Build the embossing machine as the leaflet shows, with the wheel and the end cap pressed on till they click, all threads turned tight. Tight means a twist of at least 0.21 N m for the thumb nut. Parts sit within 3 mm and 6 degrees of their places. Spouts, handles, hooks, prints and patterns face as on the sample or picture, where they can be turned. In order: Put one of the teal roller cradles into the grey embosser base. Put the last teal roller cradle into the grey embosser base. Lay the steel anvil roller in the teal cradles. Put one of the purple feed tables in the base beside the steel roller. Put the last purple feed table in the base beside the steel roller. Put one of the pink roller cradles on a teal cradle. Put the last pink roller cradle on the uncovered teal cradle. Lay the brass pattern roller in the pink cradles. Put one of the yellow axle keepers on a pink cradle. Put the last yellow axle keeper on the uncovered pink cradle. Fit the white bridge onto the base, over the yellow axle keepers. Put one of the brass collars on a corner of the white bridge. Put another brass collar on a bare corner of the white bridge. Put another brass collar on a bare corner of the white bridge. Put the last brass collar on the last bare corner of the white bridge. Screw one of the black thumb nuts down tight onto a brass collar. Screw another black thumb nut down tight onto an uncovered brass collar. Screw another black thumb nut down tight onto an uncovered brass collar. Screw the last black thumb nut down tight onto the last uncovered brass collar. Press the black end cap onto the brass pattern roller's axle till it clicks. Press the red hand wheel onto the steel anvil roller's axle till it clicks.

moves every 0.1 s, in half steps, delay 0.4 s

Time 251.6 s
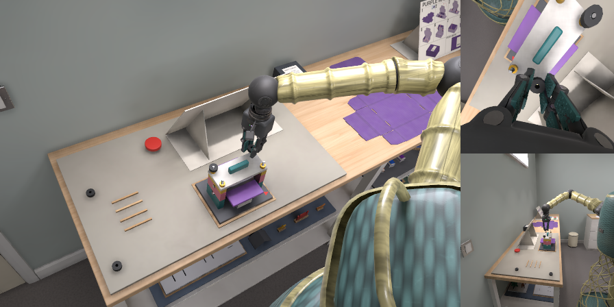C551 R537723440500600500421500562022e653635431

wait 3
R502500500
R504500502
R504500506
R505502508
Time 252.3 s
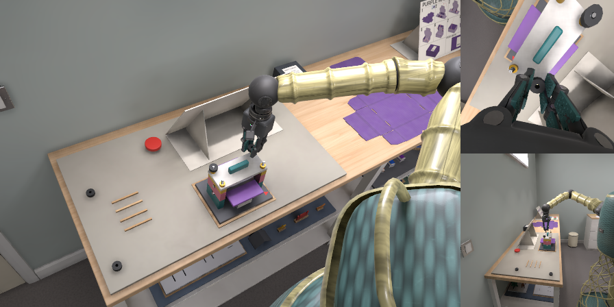C551 R537723440500600500421500562022e653635431

R506504505
R506502505
R506502505
R504506504
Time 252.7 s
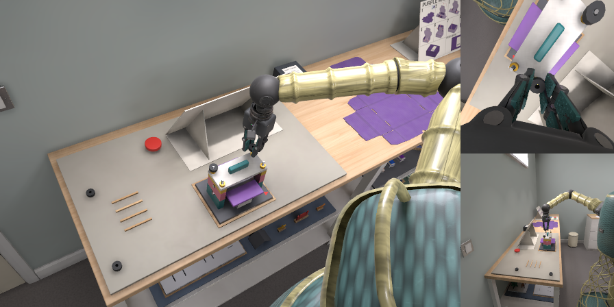C551 R538723441500600500421500562022e654635430

R502508502
R500508500
R500510500
R500516500
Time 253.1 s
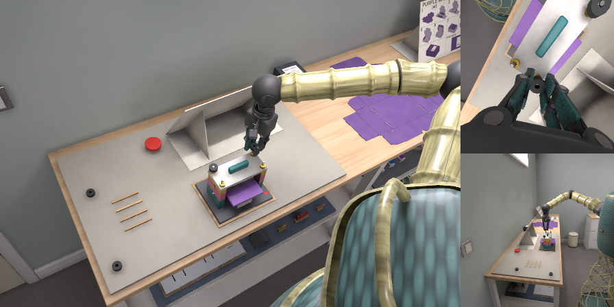C551 R540724442500600500421500562022e655636430

R500514500
R500510500
R500506498
R500502500
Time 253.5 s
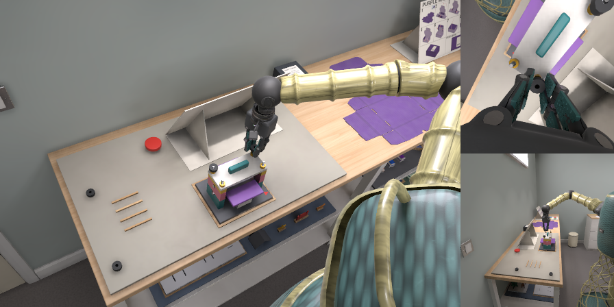C551 R540726442500600500421500562022e655637430

R500500500
hold
hold
hold
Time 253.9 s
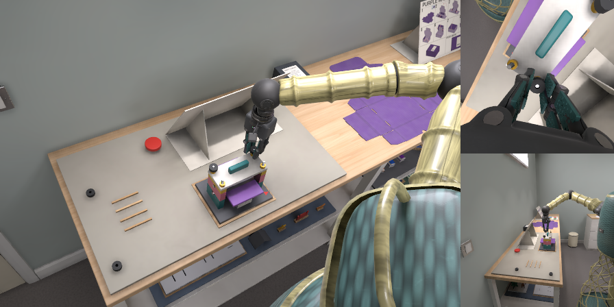C551 R539728442500600500421500562022e655637431

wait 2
R500500500500514500500
R500500500500532500500
R500500500502560500500
R500500500502588500500e500498500
R500500500500600500500
R500500500500602500500
R500500500502602500500e498490498
